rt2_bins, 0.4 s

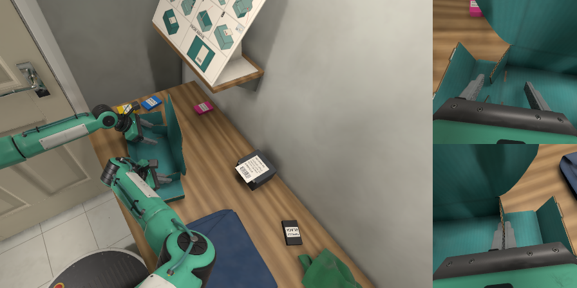R 503 134 39, 68 -21 -71, -29 -96 0, 2. L 569 352 38, 66 -24 -71, -36 -93 -2, 83. Base. Camera 330 -204 803, 46 37 -81, 75 -64 13

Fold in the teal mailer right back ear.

0 128 128 128 128 128 128 255 145 122 121 128 128 128 62 128 128 128
